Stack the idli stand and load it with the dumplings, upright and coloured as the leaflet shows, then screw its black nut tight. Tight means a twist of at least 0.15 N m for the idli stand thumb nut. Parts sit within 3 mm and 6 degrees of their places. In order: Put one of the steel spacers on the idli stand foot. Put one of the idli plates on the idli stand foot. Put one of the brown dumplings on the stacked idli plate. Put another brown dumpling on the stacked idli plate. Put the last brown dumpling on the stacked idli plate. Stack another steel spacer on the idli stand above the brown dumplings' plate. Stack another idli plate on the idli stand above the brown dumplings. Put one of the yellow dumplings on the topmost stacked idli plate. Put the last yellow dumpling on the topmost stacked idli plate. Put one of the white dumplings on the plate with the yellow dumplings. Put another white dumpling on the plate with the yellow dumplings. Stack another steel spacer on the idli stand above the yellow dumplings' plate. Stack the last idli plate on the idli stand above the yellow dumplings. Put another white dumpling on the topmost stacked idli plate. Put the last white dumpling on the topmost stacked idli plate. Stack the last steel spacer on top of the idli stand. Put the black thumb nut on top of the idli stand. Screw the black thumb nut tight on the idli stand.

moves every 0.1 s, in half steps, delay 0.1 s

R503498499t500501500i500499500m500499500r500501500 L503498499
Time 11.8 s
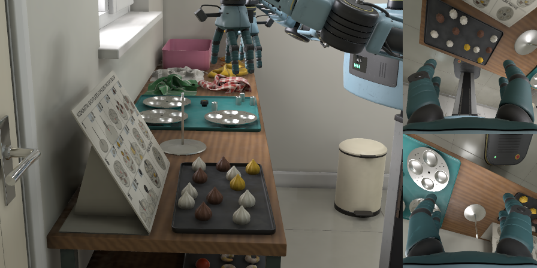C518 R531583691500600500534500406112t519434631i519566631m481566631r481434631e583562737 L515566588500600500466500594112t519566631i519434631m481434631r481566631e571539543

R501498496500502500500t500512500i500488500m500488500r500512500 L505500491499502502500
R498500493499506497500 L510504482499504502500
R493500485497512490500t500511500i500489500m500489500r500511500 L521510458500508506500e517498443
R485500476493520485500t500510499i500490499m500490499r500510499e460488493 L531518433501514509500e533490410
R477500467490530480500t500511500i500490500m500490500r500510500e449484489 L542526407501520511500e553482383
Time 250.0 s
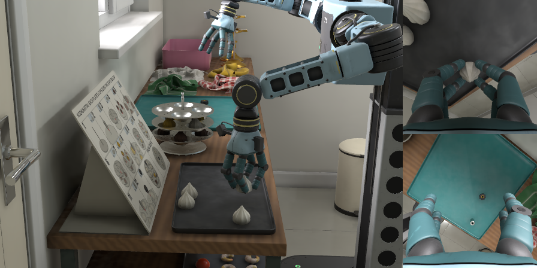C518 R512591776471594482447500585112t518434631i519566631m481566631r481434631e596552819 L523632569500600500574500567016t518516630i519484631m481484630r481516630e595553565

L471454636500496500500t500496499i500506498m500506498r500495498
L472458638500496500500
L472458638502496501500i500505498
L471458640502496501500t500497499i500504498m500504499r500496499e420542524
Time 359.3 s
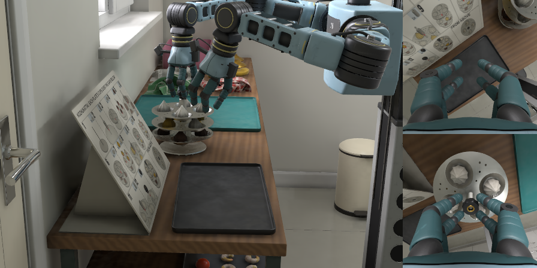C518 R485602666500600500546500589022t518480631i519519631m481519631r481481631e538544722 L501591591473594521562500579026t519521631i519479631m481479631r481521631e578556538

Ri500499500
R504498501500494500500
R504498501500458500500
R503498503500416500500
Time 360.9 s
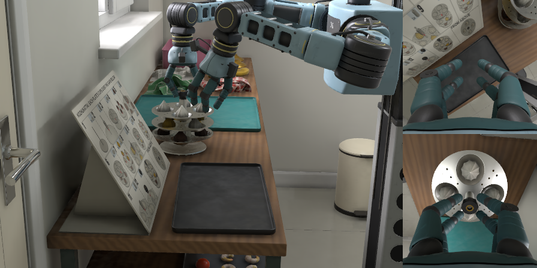C518 R485602667500600500400500499024t518480631i519520631m481520631r481480631e538547723 L501591591473594521562500579026t519521631i519479631m481479631r481521631e578555538

R504498501500354500500e501504498
R504498501500354500500
R501500503500354500500
R501500503500356500500
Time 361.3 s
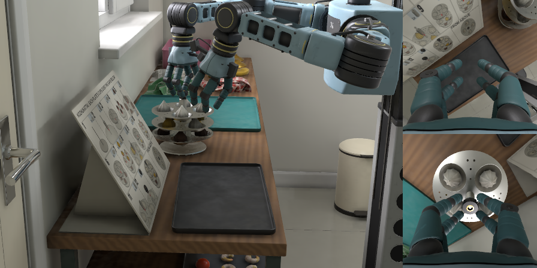C518 R485602667500600500437500423024t518480631i519520631m481520631r481480631e538548723 L501591591473594521562500579026t519521631i519479631m481479631r481521631e578555538

R501500503500356500500e499504496
R504498501500356500500
R504498501500356500500
R504498501500354500500
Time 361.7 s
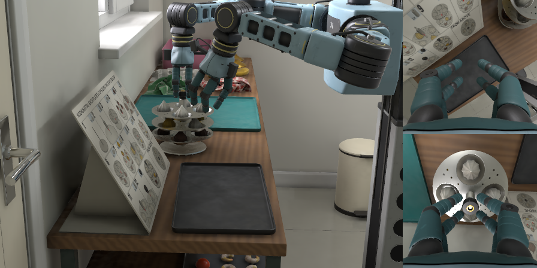C518 R485602667500600500509500400024t518480631i519520631m481520631r481480631e538549723 L501591591473594521562500579026t519521631i519479631m481479631r481521631e578556538

R503498503500354500500e498504495
R503500503500356500500
R503500503500356500500
R504500501500356500500e499500496
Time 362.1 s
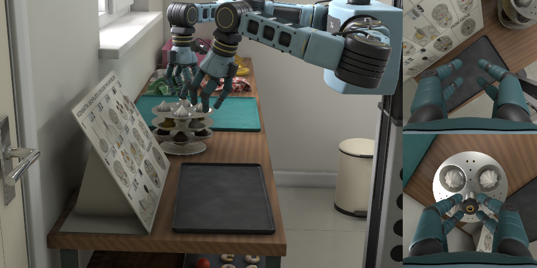C518 R485602667500600500576500435024t518480631i519520631m481520631r481480631e537549723 L501591591473594521562500579026t519521631i519479631m481479631r481521631e578555538

R502498501500354500500
R502498501499354502500t500505500i500494500m500495500r500505500
R502498501499354502500
R503498503500362500500t500505500i500494500m500494500r500505500
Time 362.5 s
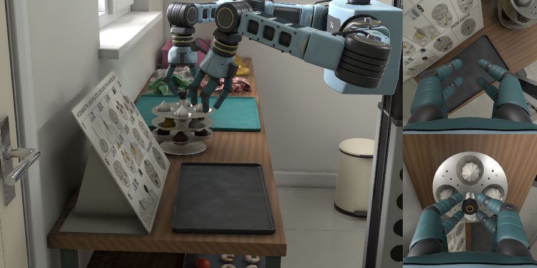C518 R485602667500600500600500497022t518481631i519519631m481519631r481481631e537550723 L501591591473594521562500579026t519521631i519479631m481479631r481521631e578555538

R503498503500398500500t500505500i500495500m500494500r500505500e499500496
Rt500501500i500498500m500499500r500501500
Rt500507497i500488495m500489495r500511496
Rt500514493i500478488m500478489r500522489
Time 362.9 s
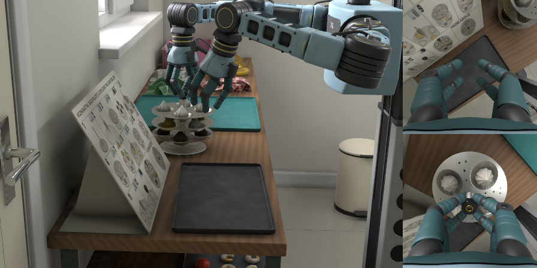C518 R485602667500600500583500556010t519486631i519512631m481513631r481486631e537550723 L501591591473594521562500579026t519521631i519479631m481479631r481521631e578556538

Rt500512494i500481490m500481490r500518491
R501498503t500512495i500482491m500482491r500518491
Ri500482491m500482491r500518491
R501496503499506502500t499511495i500482490m500482490r500519490
R501496503500534500500t499512495i500479488m500480489r500521489
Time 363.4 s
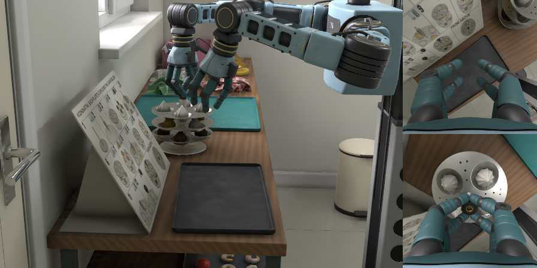C518 R485602667500600500582500558000t519493628i519507629m481507629r481492629e537550723 L501591591473594521562500579026t519521631i519479631m481479631r481521631e578556538

R501498503500568500500t499512494m500479488r500521488
R501498503500596500500m500480489r500521489
R501498503500610500500t499509496i500482491m500482491r500518491e501496496
R501498503500616500500t499507497i500485492m500485492r500515492
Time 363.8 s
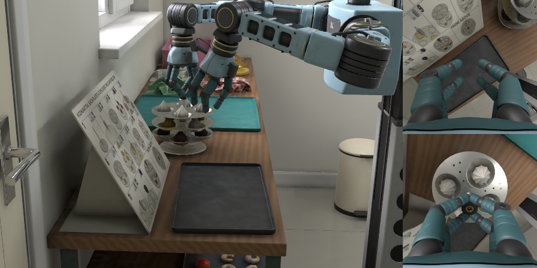C518 R485602667500600500594500534000t519494628i519506629m481507629r481492629e537550723 L501591591473594521562500579026t519521631i519479631m481479631r481521631e578556538

R501498503500616500500t499506498i500487494m500486494r500514494
R501500503500610500500t499505498i500488494m500488494r500512494
R501500503500604500500i500490495m500489495r500511495
R501500503500598500500t499504499i500491496m500491496r500509496e501494496
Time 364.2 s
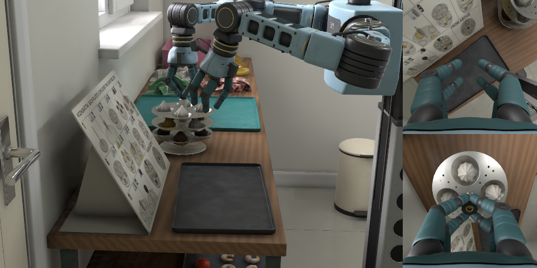C518 R485602667500600500597500474000t519493629i519507630m481508629r481492629e537550723 L501591591473594521562500579026t519521631i519479631m481479631r481521631e578556538

R501500503500596500500t499503499i500493497m500492497r500507497
R503500503500594500500t499502500i500494498m500493498r500506498
R503500503500594500500i500495498m500494498r500505498
R503502503500594500500t500501500i500497499m500496499r500503499
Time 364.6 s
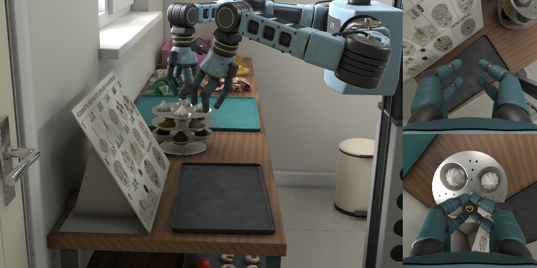C518 R485602667500600500575500434000t519493629i519507630m481508630r481492630e538549723 L501591591473594521562500579026t519521631i519479631m481479631r481521631e578556538

R503502503500594500500t499500500i500498499m500497499r500503499
R503502503500594500500t500499500i500499499m500498499r500502499e499496496
R503502503500594500500i500500499m500499500r500501500
R503502503500594500500i500501500
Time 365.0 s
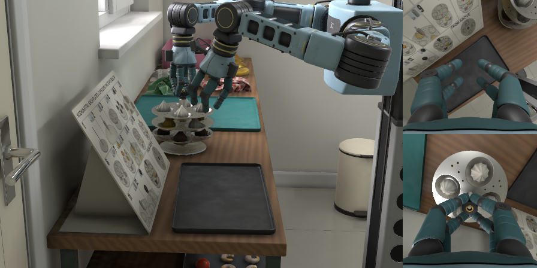C518 R485602666500600500535500406000t519492630i519508630m481509630r481491630e538549723 L501591591473594521562500579026t519521631i519479631m481479631r481521631e578556538

R503502503500594500500t499499501m500499500
R503502503500594500500t499500500i500499500m500498499r500502499
R503502503500594500500i500498500
R503502503500594500500i500499500r500501500e498498493
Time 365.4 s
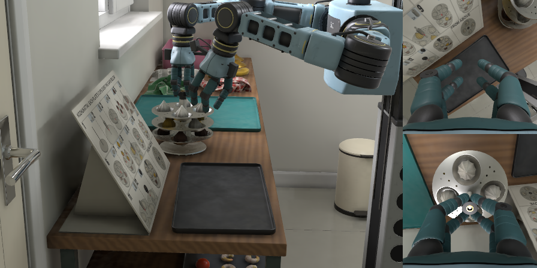C518 R485602667500600500479500402001t519492630i519509630m481510631r481491630e538548723 L501591591473594521562500579026t519521631i519479631m481479631r481521631e578556538

R503502503500594500500t499499501m500499500
R503502503500594500500
R503502503498594499500m500498500
R503502503498594499500m500498500e501496498
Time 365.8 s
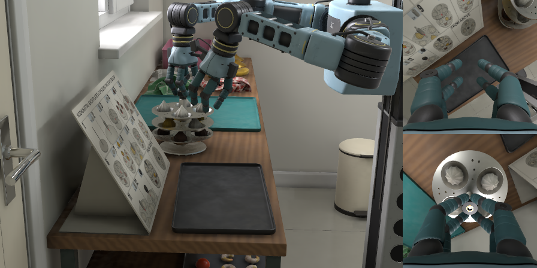C518 R485602667500600500435500424001t519492630i519509630m481510631r481491630e538548723 L501591591473594521562500579026t519521631i519479631m481479631r481521631e578556538

R503502503500594500500t500499500i500501500m500499500
R503502503500592500500r500499500
R503502503500592500500
R503502503500594500500
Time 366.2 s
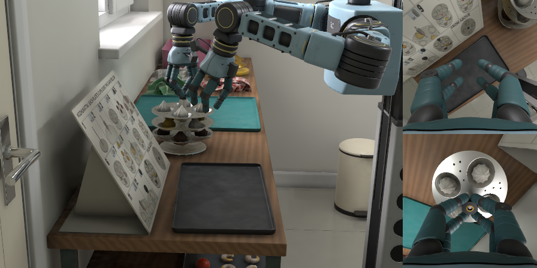C518 R485602667500600500406500465001t519492630i519509630m481510631r481491631e538547723 L501591591473594521562500579026t519521631i519479631m481479631r481521631e578556538

R503502503500594500500t499499501e499498496
R503502503500594500500
R503502503500594500500
R503502503500594500500
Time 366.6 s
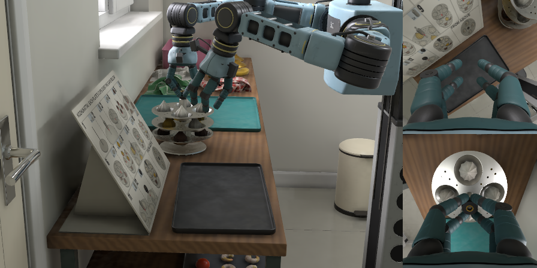C518 R485602667500600500401500514001t519491630i519509630m481510631r481491630e538547723 L501591591473594521562500579026t519521631i519479631m481479631r481521631e578556538

R503502503500594500500t500499500e501494496
R503502503500594500500
R503502503500594500500
R503502503500594500500i500502501
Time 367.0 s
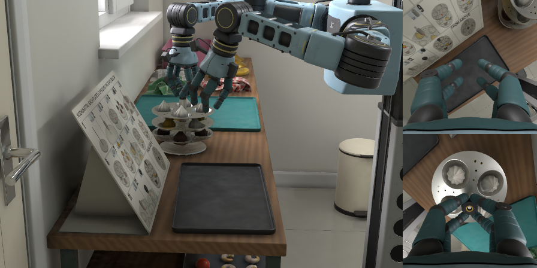C518 R485602667500600500420500560001t519490631i519508630m481510631r481491630e538546722 L501591591473594521562500579026t519521631i519479631m481479631r481521631e578556538

R503502503500590500500
R503500503500576500500
R504500501500558500500
R504500501499544502500e499492496
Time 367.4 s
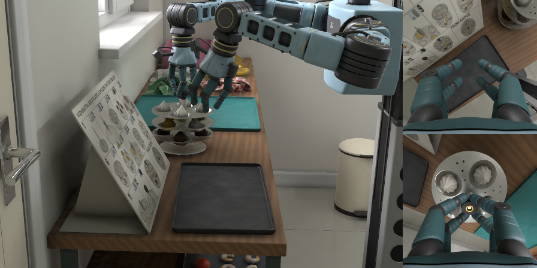C518 R485602667500600500456500590001t519489631i519507629m481510631r481492630e538546722 L501591591473594521562500579026t519521631i519479631m481479631r481521631e578556538

R504500501499536502500i500501502
R503498503500490500500
hold
hold
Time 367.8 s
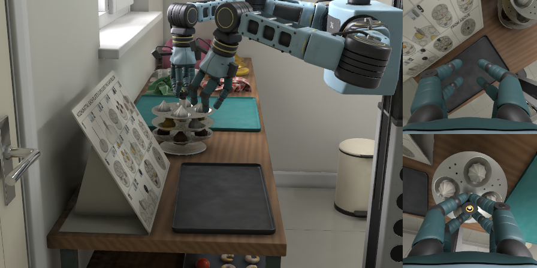C518 R485602667500600500474500596001t519489631i519506630m481511631r481493630e538545723 L501591591473594521562500579026t519521631i519479631m481479631r481521631e578556538

Ri500503500m500499500
hold
Rt499500500i500504500m500501500r500498501
Rt499495500i500508501m500505500r500494501
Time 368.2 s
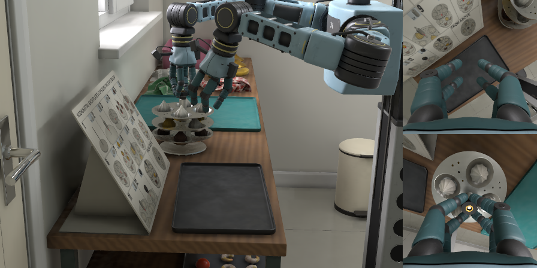C518 R485602667500600500463500593002t519489631i519507630m481510631r481491630e538545722 L501591591473594521562500579026t519521631i519479631m481479631r481521631e578556538

Rt500490500i500513501m500510500r500489501
Rt500489500i500515501m500512500r500487501
Rt500491500i500515501r500486501
Rt500496500
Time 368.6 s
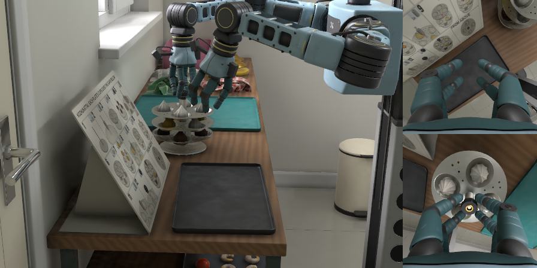C518 R485602667501600500463500593018t519481631i519516631m481517631r481484631e538545722 L501591591473594521562500579026t519521631i519479631m481479631r481521631e578556538

Ri500503500r500497500
hold
Ri500499500r500501500
hold
Ri500499500
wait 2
R502486501t500489500i500511500m500511500r500489500
R504470501t500480500i500520500m500520500r500480500
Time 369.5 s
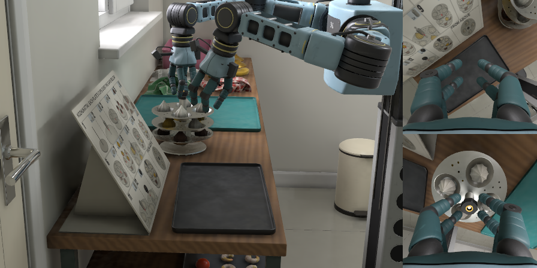C518 R485602667500600500464500593029t519477631i519523631m481523631r481477631e538545722 L501591591473594521562500579026t519521631i519479631m481479631r481521631e578556538

R505442504
R510418508
R525412519
R545418534
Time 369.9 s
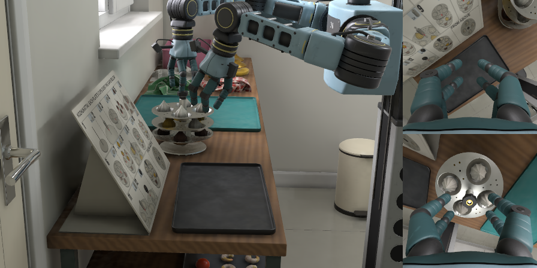C518 R485595667500600500464500593066t519459631i519541631m481540631r481460631e539542722 L501591591473594521562500579026t519521631i519479631m481479631r481521631e578556538

R572440556
R593462574
R608478585
R617488591
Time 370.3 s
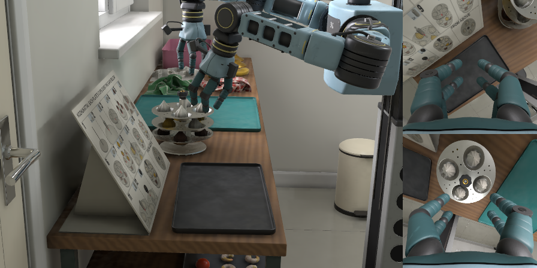C518 R494585674499600500464500593069t519458631i519542631m481542631r481458631e541537734 L501591591473594521562500579026t519521631i519479631m481479631r481521631e578556538

R621490592e557496623
R621492590e564496615
R616494586
R606496580
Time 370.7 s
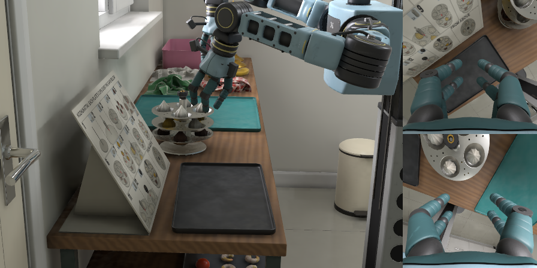C518 R511583687499600500464500593069t519458631i519543631m481542631r481458631e549536754 L501591591473594521562500579026t519521631i519479631m481479631r481521631e578556538

R586498565
R562498547
R539498528
hold
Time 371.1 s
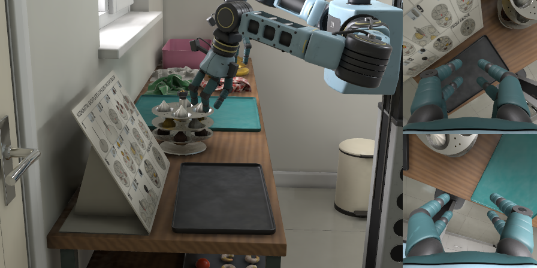C518 R525582698499600500464500593069t519458631i519543631m481542631r481458631e558537767 L501591591473594521562500579026t519521631i519479631m481479631r481521631e578555538

hold
hold
hold
hold
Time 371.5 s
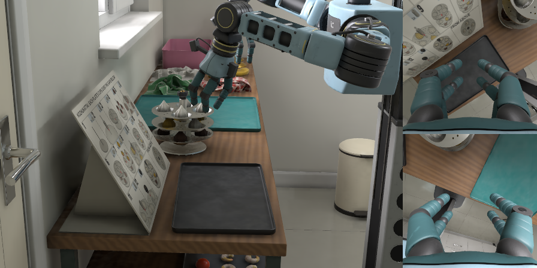C518 R527582700500600500464500593069t519458631i519543631m481542631r481458631e560537769 L501591591473594521562500579026t519521631i519479631m481479631r481521631e578555538

hold
hold
hold
hold
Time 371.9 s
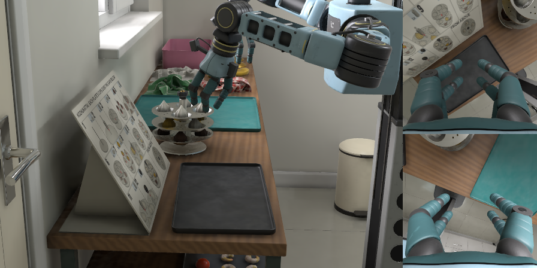C518 R527582700501600500464500593069t519458631i519543631m481542631r481458631e560537768 L501591591473594521562500579026t519521631i519479631m481479631r481521631e578555538

hold
hold
hold
hold
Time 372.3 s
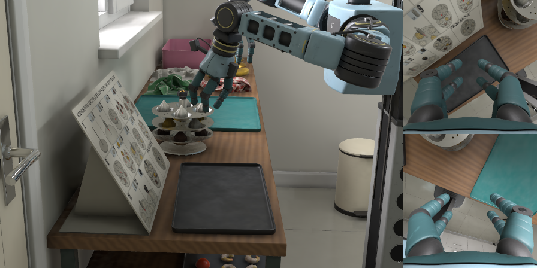C518 R527582700501600500464500593069t519458631i519543631m481542631r481458631e560537768 L501591591473594521562500579026t519521631i519479631m481479631r481521631e578555538

done
